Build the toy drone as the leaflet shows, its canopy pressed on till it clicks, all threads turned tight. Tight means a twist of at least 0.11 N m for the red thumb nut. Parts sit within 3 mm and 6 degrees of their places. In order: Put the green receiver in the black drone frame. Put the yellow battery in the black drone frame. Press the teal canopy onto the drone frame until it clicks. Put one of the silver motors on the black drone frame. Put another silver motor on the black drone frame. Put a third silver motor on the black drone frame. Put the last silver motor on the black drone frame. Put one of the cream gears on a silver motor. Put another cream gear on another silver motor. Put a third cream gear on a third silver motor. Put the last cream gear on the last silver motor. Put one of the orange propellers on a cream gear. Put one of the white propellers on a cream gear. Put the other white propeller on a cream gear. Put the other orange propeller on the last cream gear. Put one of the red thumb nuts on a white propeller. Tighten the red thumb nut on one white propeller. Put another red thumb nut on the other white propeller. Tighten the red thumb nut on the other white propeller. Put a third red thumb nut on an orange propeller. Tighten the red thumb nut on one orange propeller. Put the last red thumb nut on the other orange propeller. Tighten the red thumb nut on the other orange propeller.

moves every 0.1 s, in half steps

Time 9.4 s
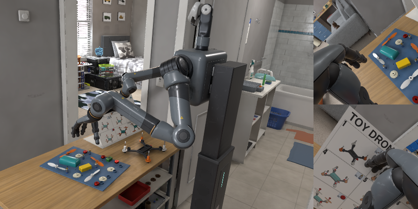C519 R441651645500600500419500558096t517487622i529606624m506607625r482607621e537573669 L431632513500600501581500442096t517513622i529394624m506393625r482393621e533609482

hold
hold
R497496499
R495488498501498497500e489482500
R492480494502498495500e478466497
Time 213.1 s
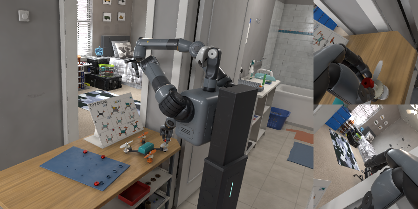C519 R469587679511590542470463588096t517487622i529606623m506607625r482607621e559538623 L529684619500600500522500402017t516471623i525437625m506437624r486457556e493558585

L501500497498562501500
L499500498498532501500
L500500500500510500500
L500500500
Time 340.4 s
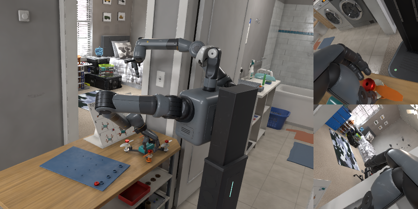C519 R469587679511590542470463588096t517487622i529606623m506607625r482607621e559537623 L505682583500600499404500473032t517478623i526429625m506429624r487460566e450590513

L502498499503470498500
L502500499
hold
hold
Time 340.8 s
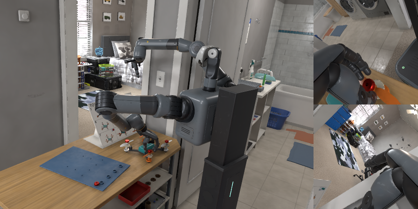C519 R469587679511590542470463588096t517487622i529606623m506607625r482607621e559537623 L505682583501600500408501460032t517478623i526429625m506429624r487460566e450589510

Lt500498500i500503500m500502500
Lt500496500i500505500m500504500
L500502500501502502500i500505500m500504500
Lt500497500i499505500m500504500
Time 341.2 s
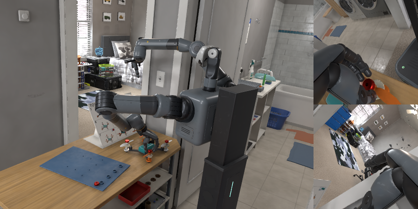C519 R469587679511590542470463588096t517487622i529606623m506607625r482607621e559537623 L505682583500600500408500461025t517475623i525433625m506432624r487460566e450589510

L500500500500502500500t500502500i500504500m500504500
Lt500501500i500501500m500502500
L501500502500502500500t501490498i500504499m500503499r500500499
L501500502500506500500t502474492i499512496m500510496r500500497
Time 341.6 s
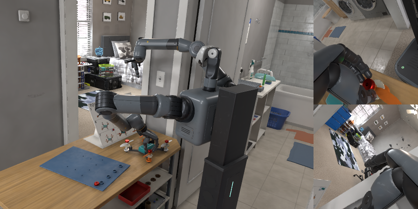C519 R469587679511590542470463588096t517487622i529606623m506607625r482607621e559537623 L505682583500600500407500463020t517473623i525437624m506436624r487460566e450589510

L500500500498524501500t505461484i498519493m500517492
L500500500498548501500t504465485i498519492r500500497
L500500500498576501500t504468486i498520492r500500497
L500500500497598502500t503471488i499518493m500513494r500500497
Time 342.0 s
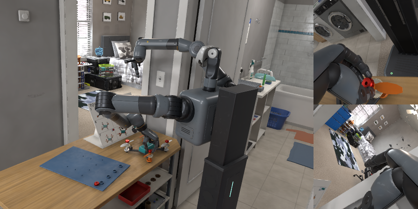C519 R469587679511590542470463588096t517487622i529606623m506607625r482607621e559537623 L505682583500600500400500507015t517469623i525437624m506438623r487460562e449592518

L498500501497606502500t503475490i499515495m500511495r500500497
L498500501497608502500t503479493i499512496m500509497r500500497e502506605
L500498500498610504500t502483495i499510497m500507498
L500500500498610504500t502485496i499509497m500506498r500499498
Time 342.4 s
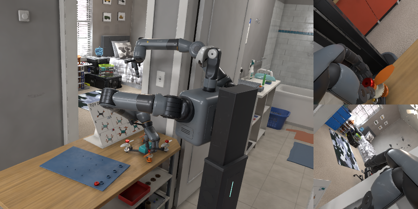C519 R469587679511590542470463588096t517487622i529606623m506607625r482607621e559538623 L504682583501600500438500578017t517470623i525437624m506437624r487460559e449594540

L500500500498608504500t502487496i499508497m500505498
L500500500498608504500t502489497i499508498m500504498r500499499
L500500500498610504500t501489497r500499499
L500498500498610504500t501485496i499510497m500506498r500499499e530476566
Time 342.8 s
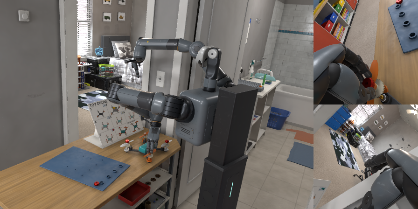C519 R469587679511590542470463588096t517487622i529606623m506607625r482607621e559538623 L504683583500600500516500599017t517471623i525437625m506437623r487458557e455593557

L500498500498608504500t501484495i499511497r500499499
L500500500498608504500t501483495i499512497m500507498r500499499
L500500500499608503500
L502498499498608501500t502484496i499511497
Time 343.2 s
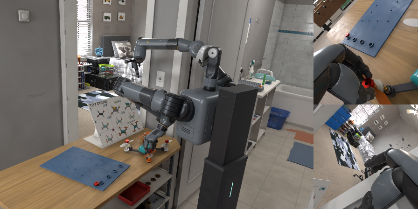C519 R469587679511590542470463588096t517487622i529606623m506607625r482607621e559537623 L504683583500600500584500555017t517471623i525437625m506438624r486457556e461586568

L502500499498608504500t502486496i499509497m500506498
L502500499499608503500t501488497i499508497m500505498e526450519
L502500499499606503500t501489498i499507498m500503499
L502498499498602504500t501491498i499506498
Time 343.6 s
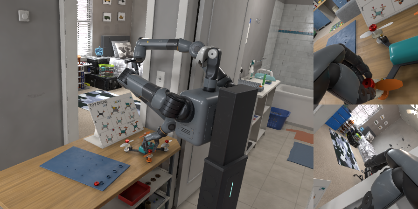C519 R469587679511590542470463588096t517487622i529606623m506607625r482607621e559538623 L504683583500600500597500476017t517471624i525437625m506438624r486457556e466576572

L501498497497584502500i499507498m500503499
L498500497498560501500t501492498i500506498m500503499
L499500498500532500500t500493498m500502499
Lt500494498
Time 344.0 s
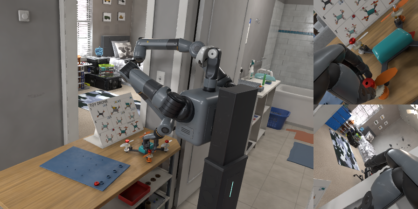C519 R469587679511590542470463588096t517487622i529606623m506607625r482607621e559538623 L504683582500600500581500441018t518471623i525436625m506437624r486457556e469567571

Lt500493498
Lt500491498i499508498m500504499
Lt500491498i499507498m500503499
L500498500501496502500t500497500i500502500m500501500
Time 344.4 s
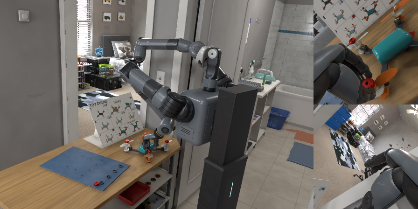C519 R469587679511590542470463588096t517487622i529606623m506607625r482607621e559538623 L504683582500600500581500442018t517471623i525437625m506437624r486457556e469567571

L500500500500492500500t500501500i500499500m500499500
L500500500500480500500t500501500i500498500m500498500
L502500499502468499500t500502500i500498500m500498500
L503500501502458499500t500502500i500497500m500497500
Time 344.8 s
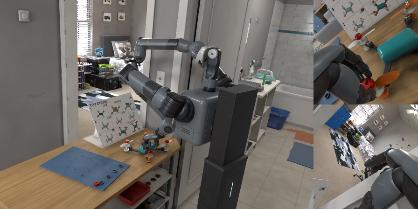C519 R469587679511590542470463588096t517487622i529606623m506607625r482607621e559538623 L504683582500600500590500457022t517473624i525434625m506435625r486457556e468570572

L501500502500448500500t500506500i501493500m500494500r500501502
L498500501501426497500t500504500i501494499m500494500r500501505
L498500501501406497500r500503506
L498502501502396499500i500499500r500502506
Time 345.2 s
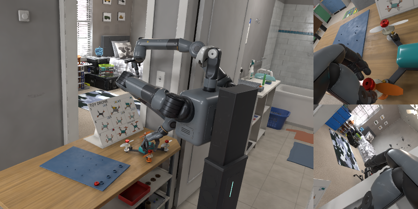C519 R469587679511590542470463588096t517487622i529606623m506607625r482607621e559538623 L504683583500600500598500517032t517477624i526428624m506429625r487460561e465579571

L498502501502396499500r500501505
L498500501501396497500r500500504e478536476
L500500500502396496500
L499500498503398498500
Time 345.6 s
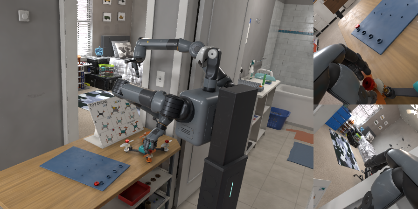C519 R469587679511590542470463588096t517487622i529606623m506607625r482607621e559538623 L504683583500600500556500583033t517478624i526428625m506428625r487460566e460589566

L497502499502398499500
L499502498501396497500
L499500498502396496500e468514438
L499500498503396498500
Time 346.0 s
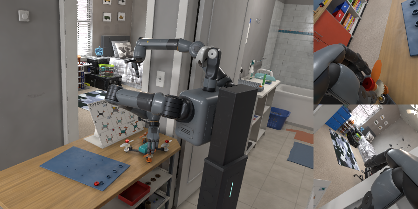C519 R469587679511590542470463588096t517487622i529606623m506607625r482607621e559538623 L504682583500600500479500598033t517478624i526428625m506428625r487460566e454594555

L500500500503396498500
L502500499503398498500
L501502497503398498500
L502500499503396498500
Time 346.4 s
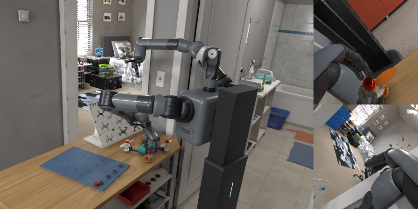C519 R469587679511590542470463588096t517487622i529606623m506607625r482607621e559538623 L504682583500600499415500553033t517478624i526428625m506428625r487460566e449595536

L502500499503396498500e495484402
L502500499504398500500
L503500498504400500500
L503500498505418497500
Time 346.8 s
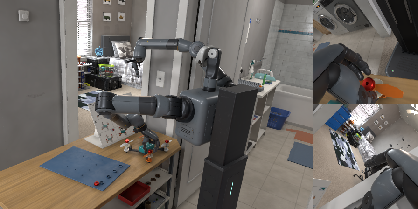C519 R469587679511590542470463588096t517487622i529606623m506607625r482607621e559538623 L505682583500600499402500479033t517478624i526428625m506428625r487460566e449592516

L503498501503442498500
L503498501503470501500
L503500501503492501500
hold
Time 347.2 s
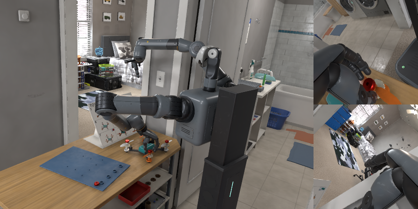C519 R469587679511590542470463588096t517487622i529606623m506607625r482607621e559538623 L505682583500600500408500460033t517478624i526428625m506428625r487460566e451590509

hold
Lt500497500i500504500m500503500
L502500499500502500500t500495500i499506500m500505500
Li499507500m500505500
L500500500500502500500t500496500i499506500m500505500
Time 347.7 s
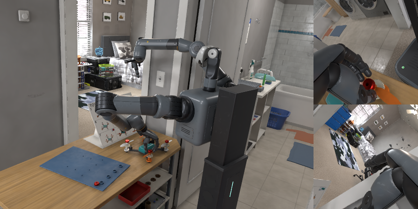C519 R469587679511590542470463588096t517487622i529606623m506607625r482607621e559538623 L505682583500600500408500461025t517475624i525433625m506433625r487460566e450590509

Lt500499500i500502500m500501500
L500500500500502500500t501490497i500505498m500504498r500500499
Lt502479493i499510496m500508496r500500497
L501500502500506500500t502477492i499511496m500509496
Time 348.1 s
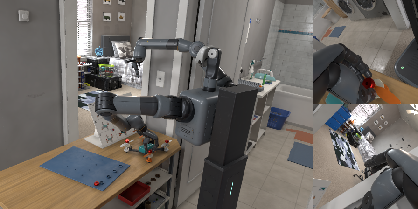C519 R469587679511590542470463588096t517487622i529606623m506607625r482607621e559538623 L505682583500600500407500462018t517471623i525436624m506437623r487460565e450591509

L501500502500524500500t502477492i499513496m500509497r500500497
L500500500498548501500t502476491i499514495m500509496r500500497
L498500501498576501500t502478492
L498500501498598501500t502482494i499511496m500507497r500500497e489514587
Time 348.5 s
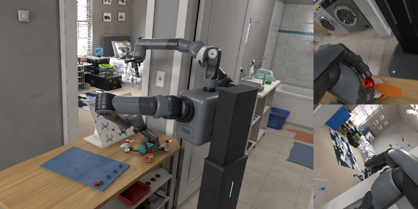C519 R469587679511590542470463588096t517487622i529606623m506607625r482607621e559538623 L505682583501600500400501497016t517470622i525437624m506437623r487460561e449593517

L498500501498606504500t502480493i499512496
L498500501498608504500t502479493i499513496m500508497r500499497
L498500501497608502500
L500500500498608504500r500499498
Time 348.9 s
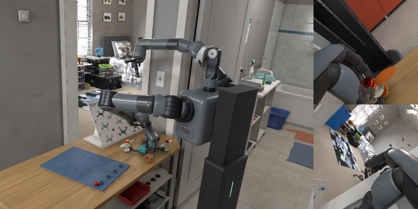C519 R469587679511590542470463588096t517487622i529606623m506607625r482607621e559538623 L504683583501600500430501571016t517470623i525437624m506437623r487459558e449596539

L500500500498610504500t502480493i499512496r500499499e525492596
L500500500498610504500t502481494m500507497r500499499
L500500500498608504500
L500500500498608504500t502482494i499511496r500499499
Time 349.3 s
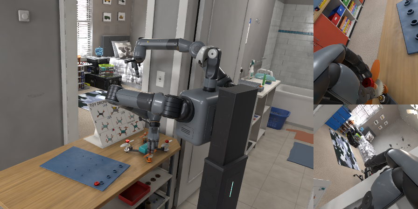C519 R469587679511590542470463588096t517487622i529606623m506607625r482607621e559538623 L504683583501600500505500600016t517470623i525437624m506437623r487458557e455594557

L500500500499608503500
L500498500499608503500
L500498500498608504500t503482494e529462543
L500500500498608504500
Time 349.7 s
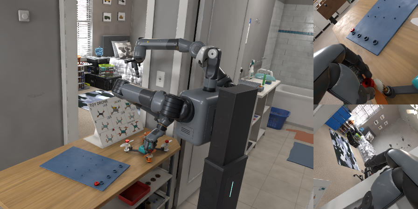C519 R469587679511590542470463588096t517487622i529606623m506607625r482607621e559538623 L504683583500600500577500563016t517470623i525437624m506437623r486457556e461587568

L502498499499608503500
L502498499499608503500
L502498499498606504500
L502498499498602504500t502481493
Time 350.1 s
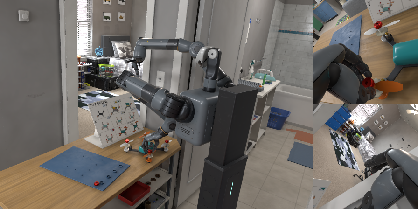C519 R469587679511590542470463588096t517487622i529606623m506607625r482607621e559538623 L504683582500600500599500486016t518470623i525437624m506437623r486457556e466577571

L500498500498584501500
L499498498498560501500
L499498498501532502500t502480493i499513496m500508497
hold
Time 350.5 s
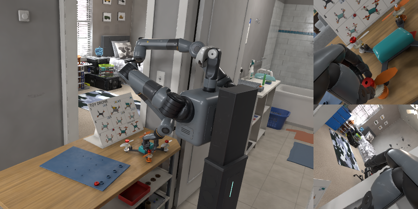C519 R469587679511590542470463588096t517487622i529606623m506607625r482607621e559538623 L504683582500600500581500441016t518469622i525436624m506437623r486457556e468569570

L500498500500500500500t501483494i499512496m500507497
Lt501488497i499510497m500505498
Lt501491498i499507498m500504499
L500498500500496500500t500497499i500502499m500501499
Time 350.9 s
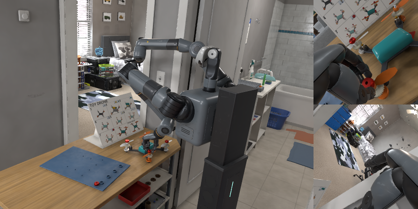C519 R469587679511590542470463588096t517487622i529606623m506607625r482607621e559538623 L504683582500600500581500441017t517470623i525436624m506437623r486457556e468569570

L501500502500492500500t500499500i500499500m500499500
L503500501500480500500t500501500i500499500m500499500
L503498501500468500500i500498500m500498500
L501500502502458499500t501502500i500498500m500498500
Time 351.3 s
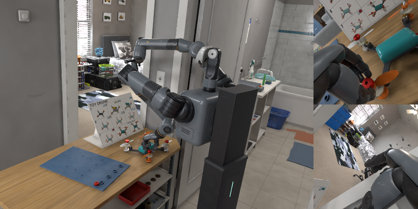C519 R469587679511590542470463588096t517487622i529606623m506607625r482607621e559538623 L504683582500600500589500454021t517472623i525434625m506434624r486457556e467571571

L501500502502448499500t500505500i501495500m500496500r500501502
L500500500501426497500t500505500m500495500r500501505
L500500500501406497500m500496501r500502507
L498502501501398497500t500502501i500498500r500502506e487548494
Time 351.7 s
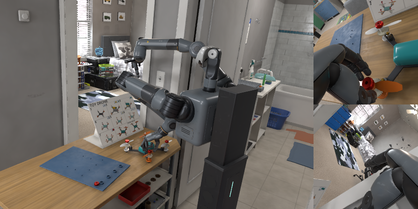C519 R469587679511590542470463588096t517487622i529606623m506607625r482607621e559538623 L504683583500600500600500508030t517476623i526429625m506429624r487459561e464581570

L498502501502396499500i500499500r500501505
L498500501502396499500
L499500498501396497500r500500502
L499500498502396496500
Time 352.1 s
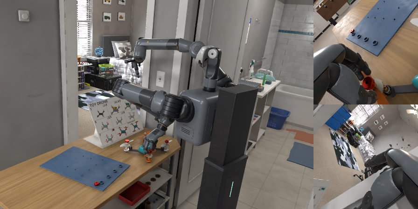C519 R469587679511590542470463588096t517487622i529606623m506607625r482607621e559538623 L504683583500600500564500577032t517478624i526428625m506429625r487460566e460590566

L499502498503396498500r500500501
L497502499502398499500
L500500500501398497500e473512442
L500500500502396496500
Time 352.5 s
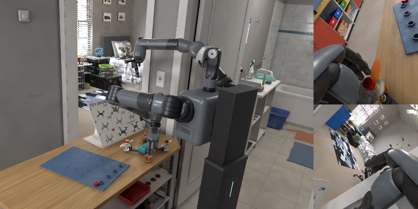C519 R469587679511590542470463588096t517487622i529606623m506607625r482607621e559538623 L504683583500600499489501599032t517478624i526428625m506429625r487460566e454595554

L499500498503396498500
L501500497503398498500
L502500499503398498500
L502500499503396498500
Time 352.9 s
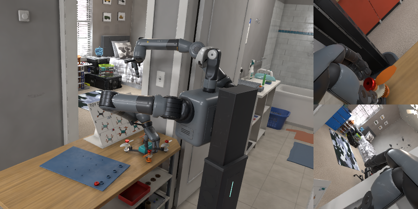C519 R469587679511590542470463588096t517487622i529606623m506607625r482607621e559539623 L504683583500600499421500561032t517478624i526428625m506429625r487460566e449597536

L502500499503396498500
L503500498504398500500e502482402
L503500498504400500500
L503500498503418498500
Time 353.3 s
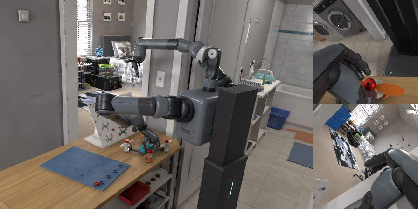C519 R469587679511590542470463588096t517487622i529606623m506607625r482607621e559538623 L505682583500600499401500487032t517478624i526428625m506429625r487460566e449593515

L503500498503442498500
L503498501504470500500
hold
hold
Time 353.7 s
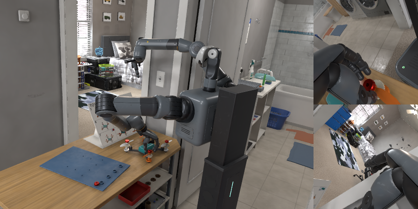C519 R469587679511590542470463588096t517487622i529606623m506607625r482607621e559538623 L505682583500600500408500460032t517478624i526428625m506429625r487460566e451591508

hold
L500502500t500496500i500503500m500503500
L500502500500502500500t500494500i500505500m500505500
Lm500505500
L502500499500502500500t499500500i500505500m500505500
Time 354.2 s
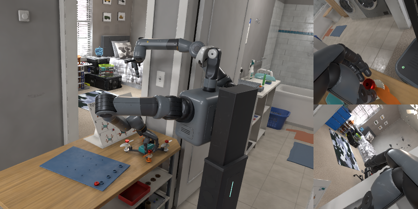C519 R469587679511590542470463588096t517487622i529606623m506607625r482607621e559538623 L505683583500600500408500461025t517475624i525433625m506433625r487460566e451592508

Lt500498499i500501500m500501500
L503500501500502500500t501488497i500504499m500504498r500500499
Lt502476492i499509497m500508496r500500497
L501500502500506500500t504466486i499515494m500514493
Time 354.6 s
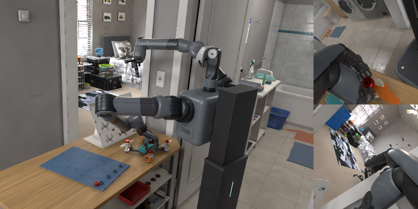C519 R469587679511590542470463588096t517487622i529606623m506607625r482607621e559538623 L505683583500600500407501462018t517470623i525435624m506436624r487460565e451592509

L498500501498524501500t504468486i499516494m500514493r500500497
L498500501498548501500i499517494m500515494r500500497e492506543
L500500500498576501500t503470487r500500497
L500500500498598501500t503472488m500514494r500500497
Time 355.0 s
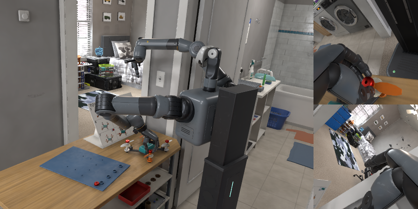C519 R469587679511590542470463588096t517487622i529606623m506607625r482607621e559538623 L505683583501600500400501497015t517468622i525435624m506437623r487460561e449594517

L500500500497606502500t502477491i499513496m500511496r500500497
L497500499498608504500
L497500499498608504500t503479492i499512496m500510496r500499498
L499500498498608504500t502481494i499511497m500509497e518494600
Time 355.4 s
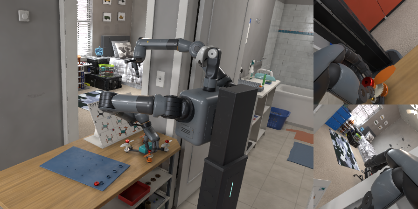C519 R469587679511590542470463588096t517487622i529606623m506607625r482607621e559538623 L504683583501600500430500571016t517469623i525435624m506437624r487460558e449597538

L500500500498608504500t502482494i499510497m500508497r500499499
L500500500498608504500t502483494r500499499
L500500500498608504500i499509497m500507497r500499499
L500500500499608503500t502483495r500499499
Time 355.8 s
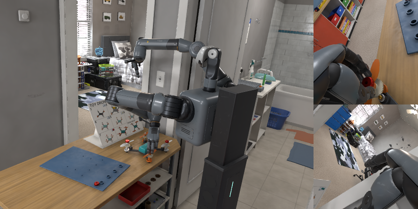C519 R469587679511590542470463588096t517487622i529606623m506607625r482607621e559538623 L504683583500600500506500600016t517469623i525436624m506437623r487458557e455595557

L500498500499608503500t502481494i499510497m500508497
L501498502498606504500t502479493i499511497m500509497
L501500502498606504500
L503498501498608501500i499512496m500509496
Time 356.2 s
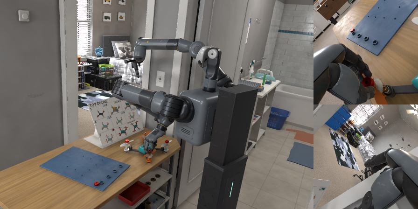C519 R469587679511590542470463588096t517487622i529606623m506607625r482607621e559538623 L504683583500600500577500563016t517469623i525435624m506437624r486457557e461589567

L503498501498608501500t501481493e523450526
L502500499499608503500t501482494i499511497
L502498499499608503500
L502498499499604503500
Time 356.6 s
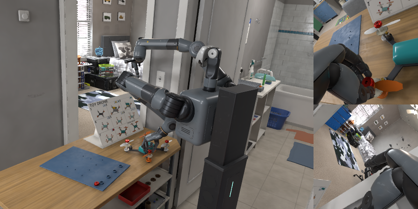C519 R469587679511590542470463588096t517487622i529606623m506607625r482607621e559538623 L504683582500600500599500485016t517469623i525435624m506437623r486457557e465578571

L500498500499584503500t502482494m500508497
L499498498498560501500t502483494
L499498498498530501500i499510497
Lt501484495m500507497
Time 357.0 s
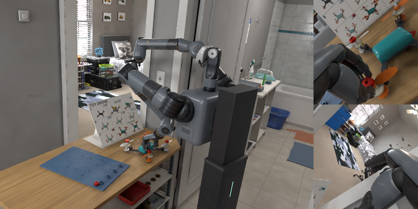C519 R469587679511590542470463588096t517487622i529606623m506607625r482607621e559538623 L504683582500600500581500441016t518469623i525435625m506437624r486457557e467569570

L500498500500500500500
hold
Lt500487497i499508498m500506498
L500500500501496502500t500496499i500503499m500502499
L501500502500492500500t500501500i500499500m500499500
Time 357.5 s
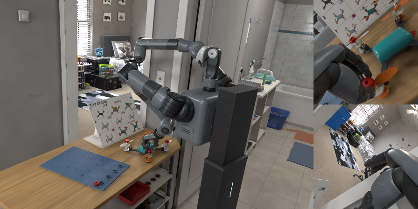C519 R469587679511590542470463588096t517487622i529606623m506607625r482607621e559538623 L504683582500600500581500442017t518469623i525435625m506436624r486457557e467569570

L503500501502482499500i500499500m500499500
L503500501502470499500t500502500i500498500m500498500
L503500501500464500500t500502500i500498500m500498500
L501500502500460500500t500505500i500495500m500495500r500501502
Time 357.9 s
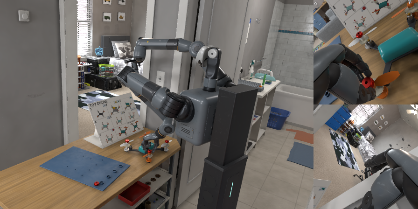C519 R469587679511590542470463588096t517487622i529606623m506607625r482607621e559538623 L504683582500600500590500456022t518471623i525433625m506434624r486457557e466573571

L500502500502448499500t500505500m500495500r500501505
L500502500502436499500t500505500r500501505
L500502500499442498500m500499500r500501506
L500502500499458498500r500501505
